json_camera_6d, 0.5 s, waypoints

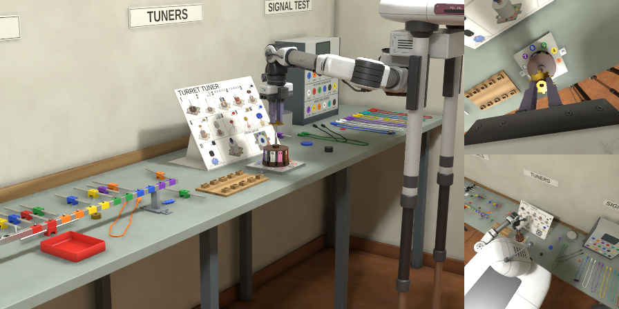R 149 -120 2476, 1 97 25, 79 -16 59, 19. Base. Camera 659, -1 -97 -24
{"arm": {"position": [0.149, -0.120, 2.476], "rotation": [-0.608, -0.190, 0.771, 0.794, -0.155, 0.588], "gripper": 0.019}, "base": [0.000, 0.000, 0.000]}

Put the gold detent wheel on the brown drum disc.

{"arm": {"position": [0.148, -0.096, 2.483], "rotation": [-0.608, -0.190, 0.771, 0.794, -0.155, 0.588], "gripper": 0.013}, "base": [0.000, 0.000, 0.000]}
